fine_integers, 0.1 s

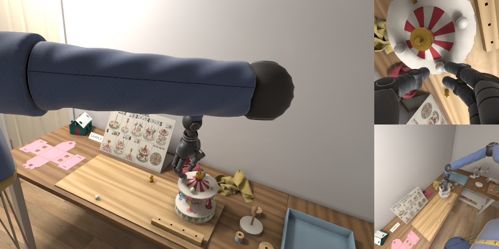R 755 -259 958, 12 10 -99, -98 17 -10, 24, tips 0 -24 177, 15 23 178, -15 22 178. Base. Camera 16 -803 1645, 71 54 -45, 64 -76 10
75508,-25866,95764,-19239,22837,-81,2427,0,-2413,17676,1517,2315,17784,-1517,2212,17794,0,0,0

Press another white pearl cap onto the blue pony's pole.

76056,-25781,95468,-19481,23083,3285,2508,0,-2424,17650,1517,2266,17781,-1517,2256,17791,-9,-2,-2
